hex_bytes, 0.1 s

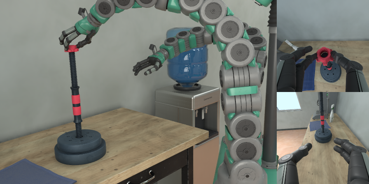R 4 252 1452, -68 41 -61, -67 0 75, 58, tips 0 -38 145, 12 37 147, -12 37 147. L -263 93 1206, -68 60 42, 64 21 74, 40, tips 0 30 146, 12 -35 147, -12 -20 150. Camera 553, -1 23 97, 100 4 0

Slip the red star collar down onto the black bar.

8008008008008008008AB800800800800800800800800800800800800800800800C6E8008057F1800800800800800800
